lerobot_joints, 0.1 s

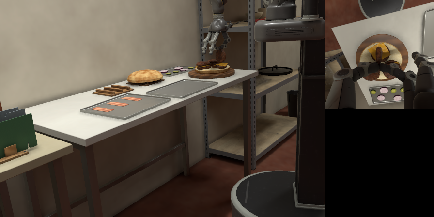R joints 48 27 4 123 -13 35 -101, 380 -309 1002, 0 0 -100, 63 77 0, 0, tips 0 -14 157, 30 95 176, 0 9 159, -30 94 176. Torso joints 883. Base. Camera 98 1718 1252, 30 -91 -28, -95 -29 -8
{"j1.pos": 47.6, "j2.pos": 26.8, "j3.pos": 4.0, "j4.pos": 122.6, "j5.pos": -12.6, "j6.pos": 35.4, "j7.pos": -100.6, "grip.pos": 0, "thumb_x.pos": 0.0, "thumb_y.pos": -13.9, "thumb_z.pos": 157.4, "index_x.pos": 30.3, "index_y.pos": 94.8, "index_z.pos": 176.1, "middle_x.pos": 0.0, "middle_y.pos": 8.5, "middle_z.pos": 159.4, "ring_x.pos": -30.3, "ring_y.pos": 94.2, "ring_z.pos": 175.9, "t1.pos": 883.0, "forward.pos": 0.0, "left.pos": 0.0, "turn_left.pos": 0.0}

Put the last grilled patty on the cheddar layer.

{"j1.pos": 45.4, "j2.pos": 27.2, "j3.pos": 4.2, "j4.pos": 122.0, "j5.pos": -13.0, "j6.pos": 36.2, "j7.pos": -98.9, "grip.pos": 0, "thumb_x.pos": 0.0, "thumb_y.pos": -8.1, "thumb_z.pos": 154.1, "index_x.pos": 30.3, "index_y.pos": 95.4, "index_z.pos": 175.9, "middle_x.pos": 0.0, "middle_y.pos": -1.5, "middle_z.pos": 154.1, "ring_x.pos": -30.3, "ring_y.pos": 94.2, "ring_z.pos": 175.8, "t1.pos": 883.0, "forward.pos": 0.0, "left.pos": 0.0, "turn_left.pos": 0.0}
